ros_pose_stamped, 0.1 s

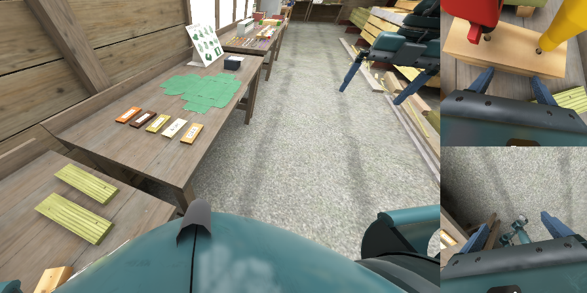R 421 -444 316, 1 1 -100, -64 -77 -1, 110. L 162 728 39, -40 43 -81, 71 70 2, 79. Base. Camera 108 -10 503, 67 -8 -74, -12 -99 0
right_pose: {position: {x: 0.4213, y: -0.4436, z: 0.3164}, orientation: {x: -0.941, y: 0.338, z: -0.002, w: 0.005}}
right_gripper: {position: 0.1100}
left_pose: {position: {x: 0.1616, y: 0.7281, z: 0.0394}, orientation: {x: -0.363, y: -0.880, z: -0.129, w: 0.280}}
left_gripper: {position: 0.0792}
base: {forward: 0.0000, left: 0.0000, turn_left: 0.000}

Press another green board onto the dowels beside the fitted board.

right_pose: {position: {x: 0.4209, y: -0.4434, z: 0.3165}, orientation: {x: -0.941, y: 0.338, z: -0.002, w: 0.005}}
left_pose: {position: {x: 0.1515, y: 0.7410, z: 0.0374}, orientation: {x: -0.320, y: -0.896, z: -0.115, w: 0.285}}
